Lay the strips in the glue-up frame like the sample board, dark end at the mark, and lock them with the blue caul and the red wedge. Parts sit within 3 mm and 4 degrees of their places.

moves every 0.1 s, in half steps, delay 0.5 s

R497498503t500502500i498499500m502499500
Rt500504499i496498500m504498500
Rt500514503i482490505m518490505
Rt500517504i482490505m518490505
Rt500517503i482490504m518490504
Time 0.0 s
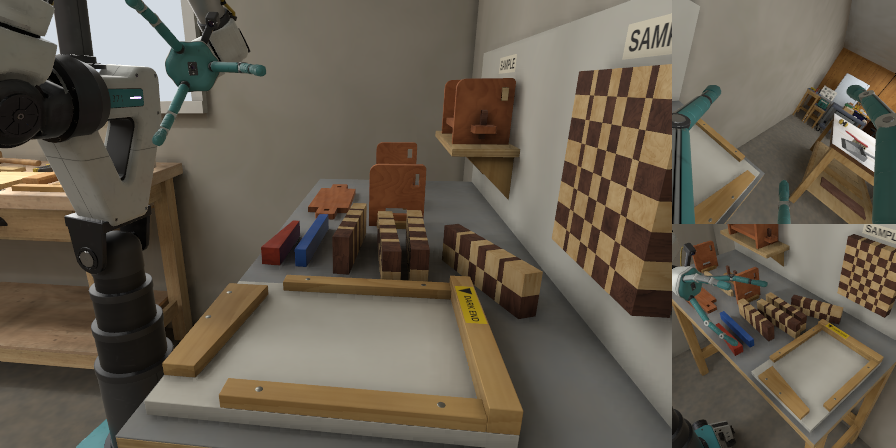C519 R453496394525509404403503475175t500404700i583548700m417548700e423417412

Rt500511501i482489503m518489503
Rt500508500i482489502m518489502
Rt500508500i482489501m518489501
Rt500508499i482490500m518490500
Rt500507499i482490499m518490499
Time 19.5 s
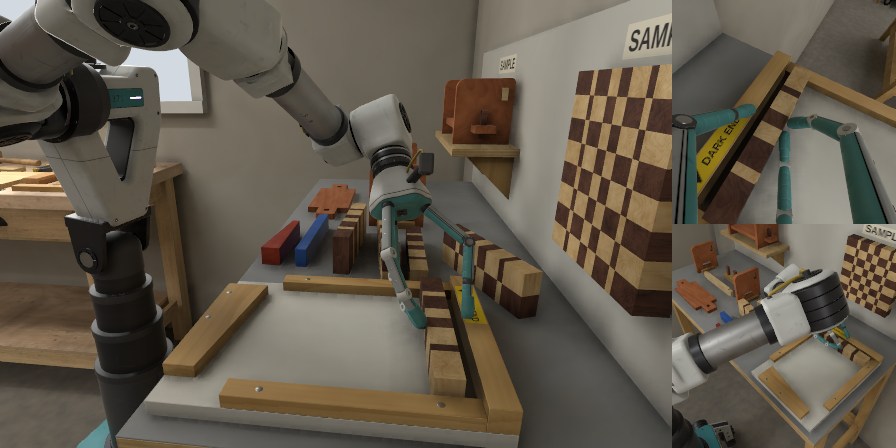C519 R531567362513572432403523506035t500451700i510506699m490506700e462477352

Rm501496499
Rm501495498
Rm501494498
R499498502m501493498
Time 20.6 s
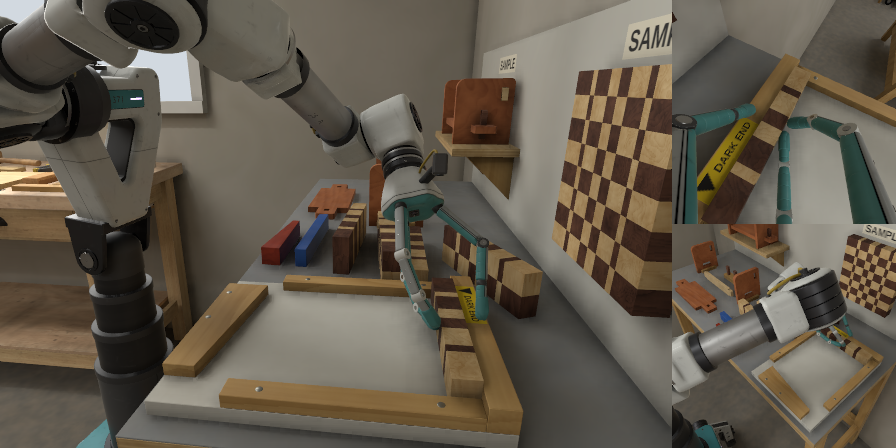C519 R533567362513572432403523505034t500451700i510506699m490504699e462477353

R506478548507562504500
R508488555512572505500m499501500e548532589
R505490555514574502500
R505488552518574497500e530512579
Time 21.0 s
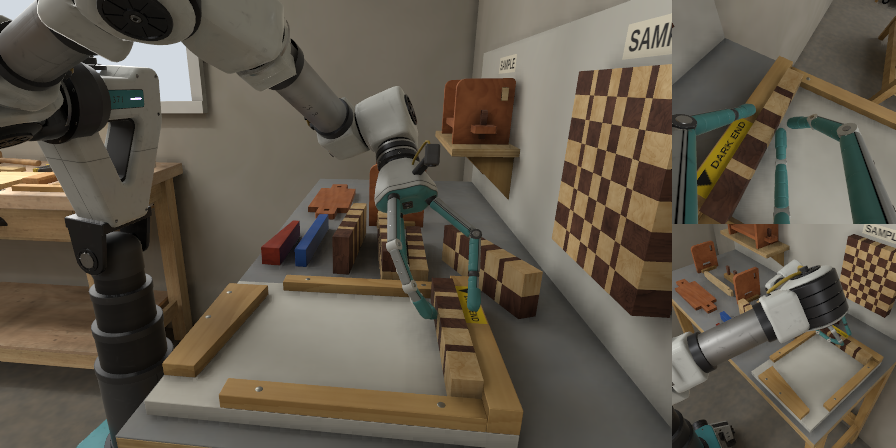C519 R531563363510573432403523510033t500451700i510506699m492502699e462474354

R504490551519574493500e520514560
R503488548520574489500e513514537
R501492548522574484500e505512510
R499490547521574481500
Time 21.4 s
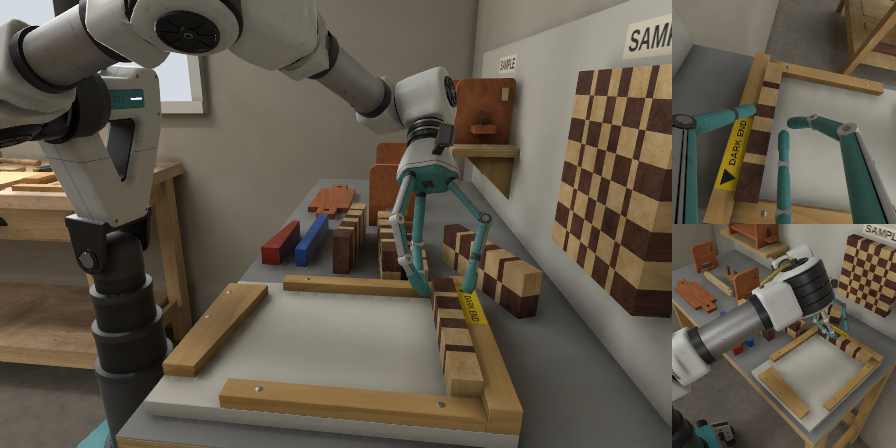C519 R531560371483577438414519547034t500451700i510506700m491505699e470479369

R496486547520574477500
R494488550517574478500
R495490549515574479500e481478455
R495490551512576484500
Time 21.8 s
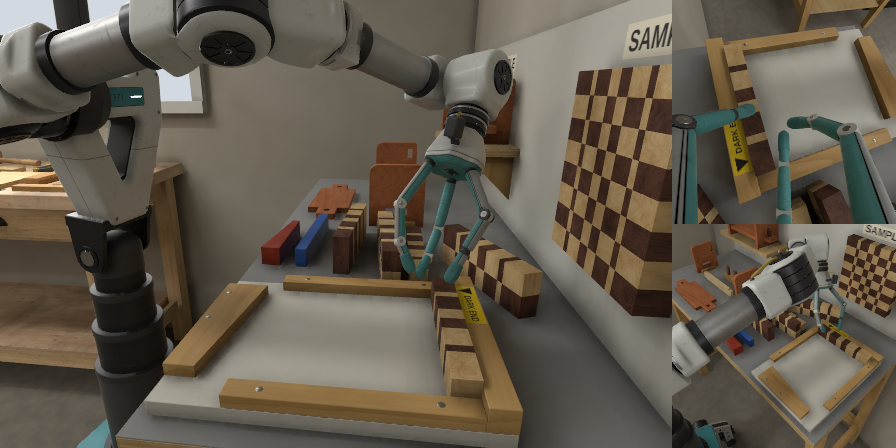C519 R530559382463584461446514583034t500451700i510506699m490505699e473480376

R495490554512576489500
R495490554511576496500
R497492553513576503500
R498494551516576509500
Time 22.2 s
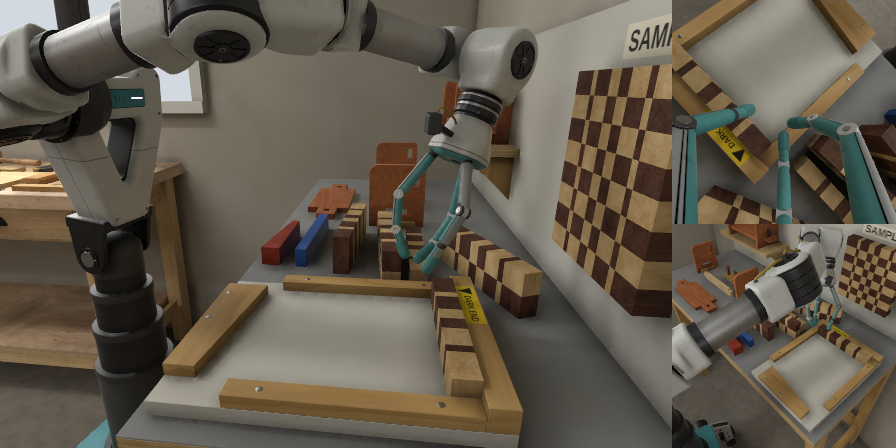C519 R530558392463592489490508599034t500451700i510506700m490505699e469477369

R497494550521574513500
R495496546524572515500
R495496546528570516500
R493496544531570513500
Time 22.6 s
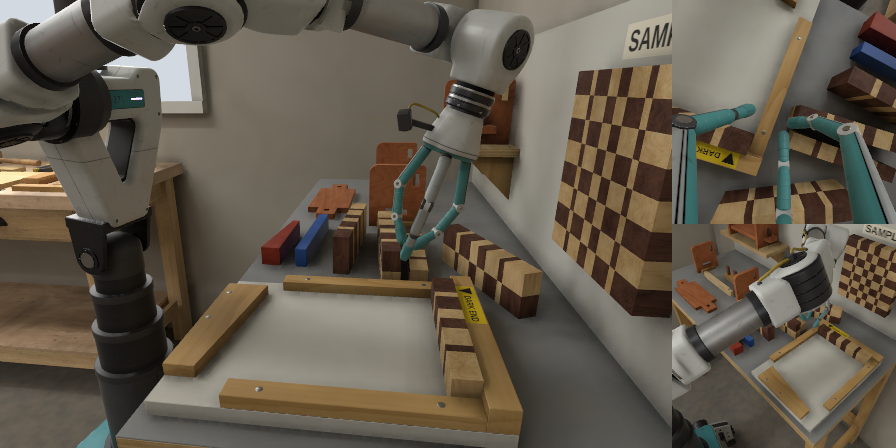C519 R530557403469594511537501593034t500451700i510506700m490505699e466475362

R492496546533570510500e455532411
R489494546534572506500e442528402
R488496548533572502500
R488496548530570499500
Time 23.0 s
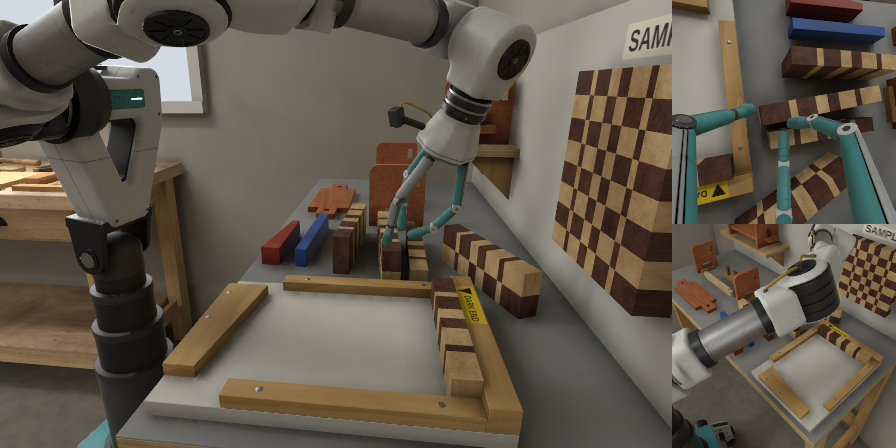C519 R530556413473589537575495566034t500451700i510506700m490505699e463477354

R486496546527564497500
R489496538521550497500e452478461
R491496529515536497500
hold
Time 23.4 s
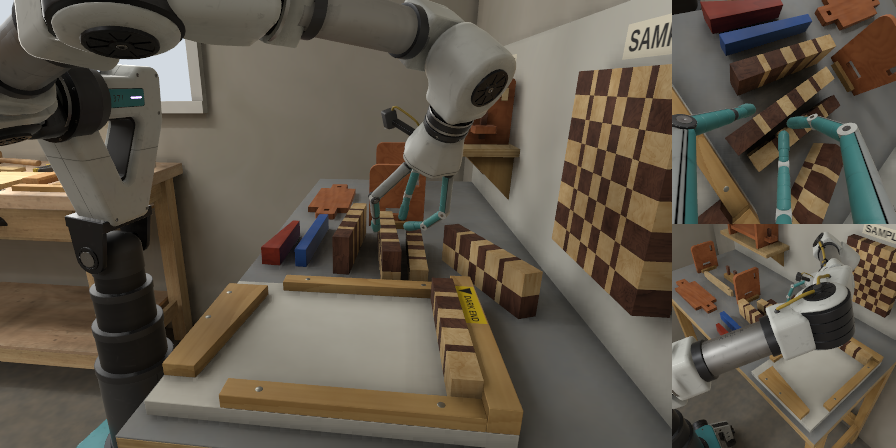C519 R530555422491578562596491526034t500451700i510506700m490505699e453480339

hold
hold
hold
R499512502
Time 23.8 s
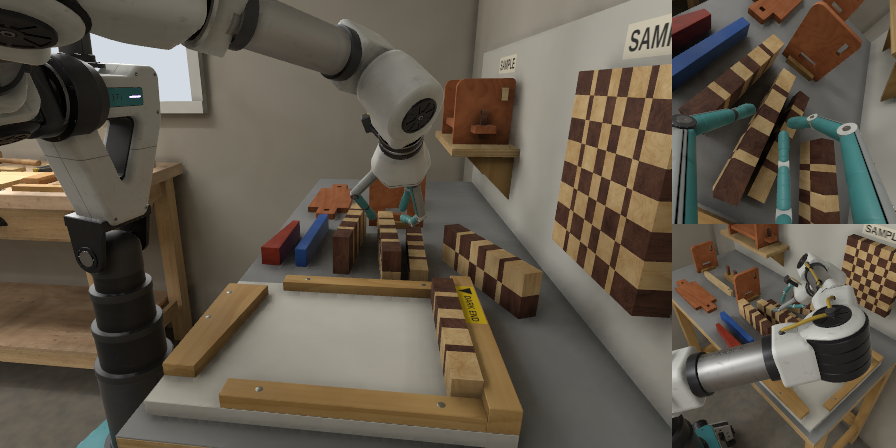C519 R530554430516568572599488488034t500451700i510506700m490505699e445476331

R500528503501502498500
R500544503
R497550503
R497544503
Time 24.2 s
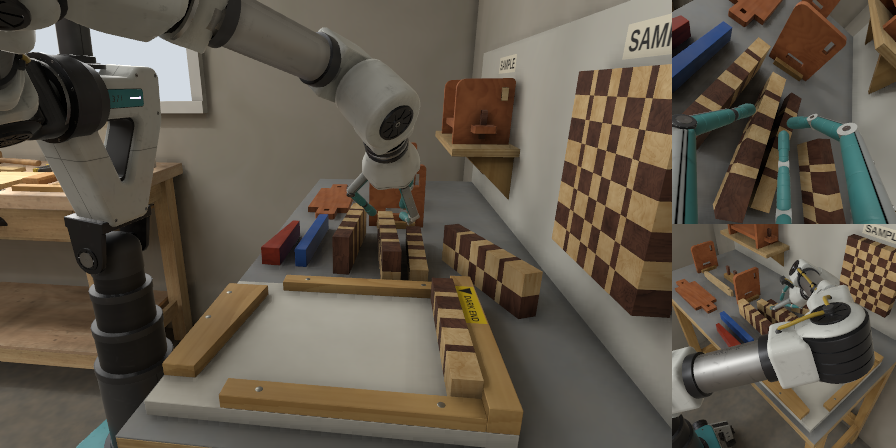C519 R530553432521566572598488483034t500451700i510506700m490505699e444475331

R497532503e506520500
R499516504e506508502
hold
R499500502
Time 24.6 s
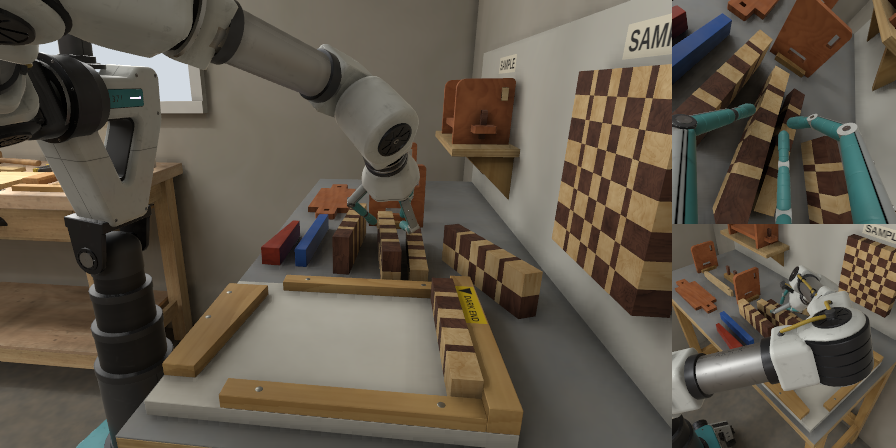C519 R531560431522565573598488482034t500451700i510506700m490505699e445479330

hold
hold
hold
hold
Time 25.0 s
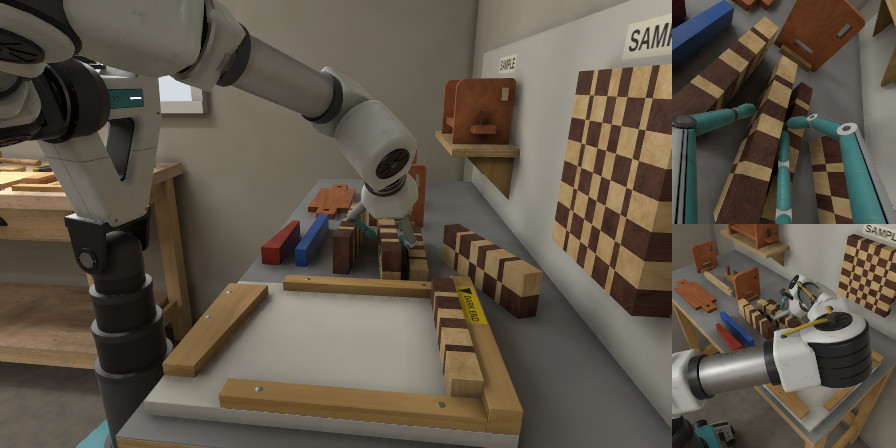C519 R531564432522565573598488482034t500451700i510506700m490505699e446480331

Rt500505500i498499500m502499500
Rt500511500
Rt500512499
Rt500506500
Rt500506499i490494497m510495497
Rt500517496i477486489m523487489
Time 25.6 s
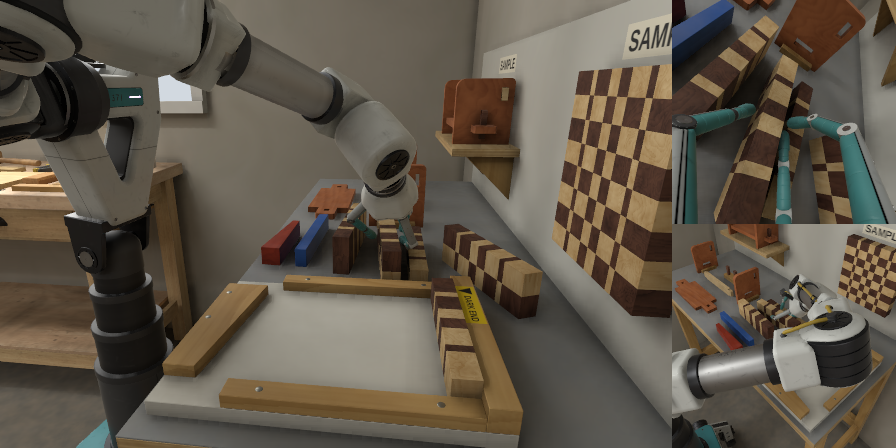C519 R531565431522565573598488482034t500452700i510506700m490505699e446480331

Rt500528492i467480481m532480481
Rt500529491i466480479m533480479
Rt500530492i465479479m535479480
Rt500529492
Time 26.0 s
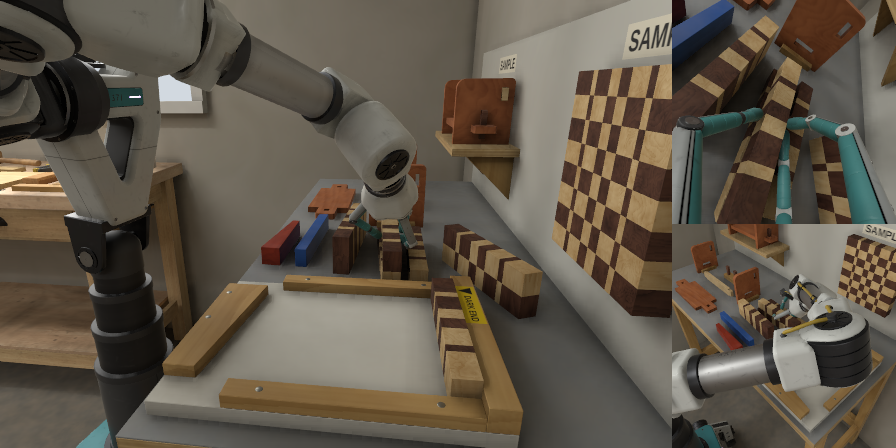C519 R531565431522565573598488482024t500463700i508505699m493504699e446480331

hold
hold
R499488502
R497478497
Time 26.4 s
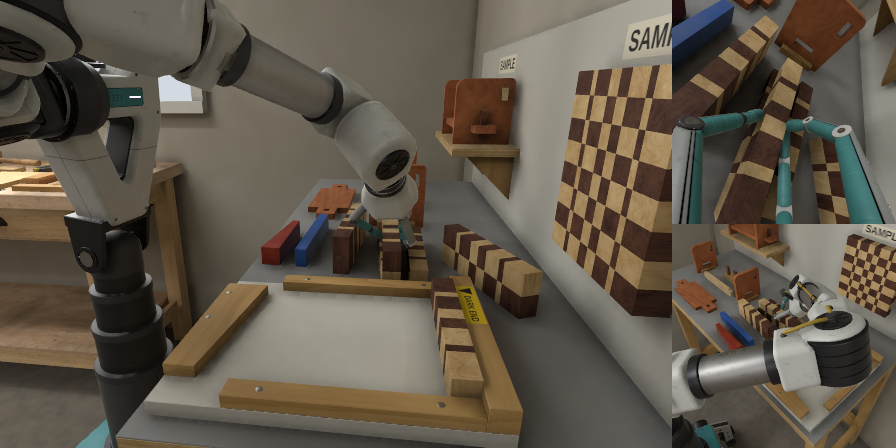C519 R531565431522565573598488482016t500466698i503503698m497503698e446480331

R497470479
R495468456497500500500
R496474428
R495482405497500500500e456512459
R495490393496500502500e454520458
R493492388496502502500e452522458
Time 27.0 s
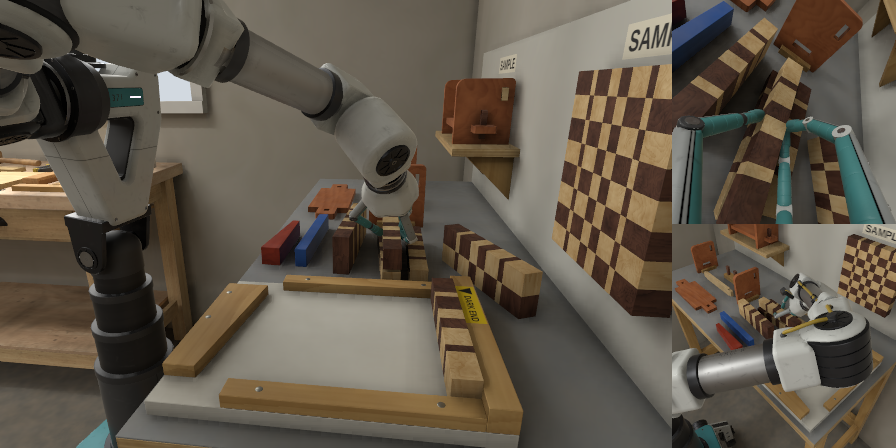C519 R531562430522565573598488482016t500466698i503503698m497503698e445479330

R493492388496502502500e453522462
R492494390e458522466
R495492390496500502500e464516474
R495494390496500502500e469516478
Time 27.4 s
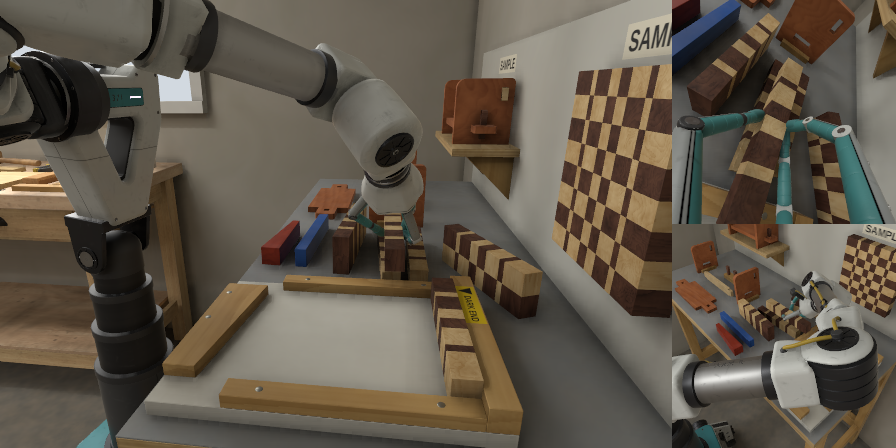C519 R530559414522567571598488482016t500466698i503503698m497503698e437481323

R495494390494500500500e470516479
R493494388494502500500e472514481
R494496394e479514485
R493500401496500502500
